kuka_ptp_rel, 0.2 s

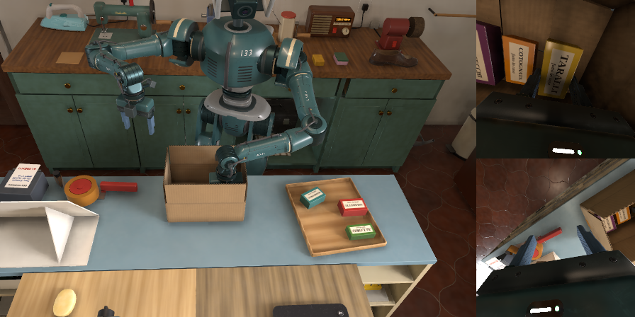R joints 91 48 -76 104 94 -104 56, 450 -216 240, 0 0 -100, 1 100 0, 80. L joints 76 27 -89 84 77 -83 78, 504 115 47, 0 1 -100, -35 93 0, 53. Torso joints 451. Base. Camera 1307 334 1056, -70 -16 -69, -28 96 6

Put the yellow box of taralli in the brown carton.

R: PTP_REL {A1 -0.01, A2 -0.04, A3 -0.02, A4 -0.09, A5 -0.02, A6 0.00, A7 -0.05}
L: PTP_REL {A1 -0.41, A2 -0.18, A3 -0.15, A4 -0.48, A5 -0.28, A6 0.35, A7 -0.20}
L: GRIP(68.3)
